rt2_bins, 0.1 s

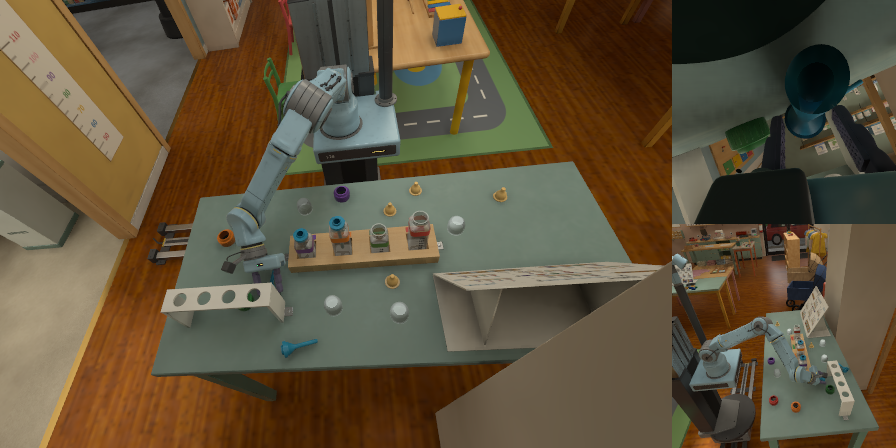R 743 -224 21, 79 11 -60, 3 97 23, 48. Base. Camera 1086 75 806, -56 -10 -82, 2 99 -13

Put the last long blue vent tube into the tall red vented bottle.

0 129 128 128 128 128 128 84 128 128 128
